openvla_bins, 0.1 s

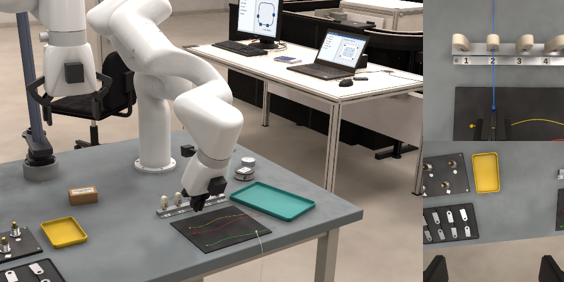R -286 -52 1188, -2 94 34, 90 -13 41, 89. L -33 144 1391, -24 72 65, 84 -18 51, 3. Camera 678, 2 -94 -34

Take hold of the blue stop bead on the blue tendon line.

128 128 128 128 128 128 255 135 122 114 120 130 124 1
